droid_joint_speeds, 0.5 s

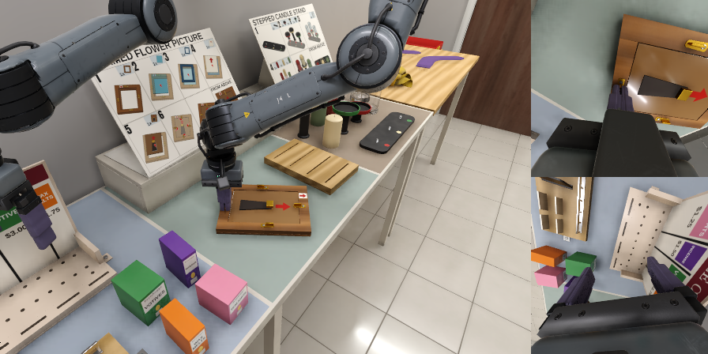R joints 35 -8 1 52 49 -83 120, 599 -226 209, 2 4 -100, 25 -97 -3, 94. L joints 25 -2 -87 61 -47 -54 -27, 224 -85 35, 0 0 -100, -41 91 0, 2. Torso joints 688. Base. Camera 755 289 589, -73 -36 -59, -44 90 0

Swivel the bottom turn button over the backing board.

[0.00, 0.00, 0.00, 0.00, 0.00, 0.00, 0.00, 0.00, -0.23, 0.10, 0.30, 0.13, 0.20, -0.24, 0.54, 1.00, 0.000, 0.000, 0.000, 0.000]
